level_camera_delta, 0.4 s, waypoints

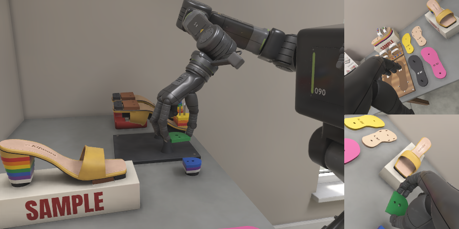R 13 217 625, -1 100 -1, -90 -1 -43, 44, tips 15 15 125, 24 74 126, 6 75 125, -10 41 60, -21 40 55. L 272 29 380, 0 100 0, 94 0 33, 96, tips 15 12 123, 21 -106 124, 4 -106 125, -13 -107 122, -28 -104 102. Base. Camera 343, 0 27 96, 100 -1 0

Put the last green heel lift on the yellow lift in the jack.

R508468558501566499485t500505499i500496500m500498500r500500500l500500500 L500499500 B500500500
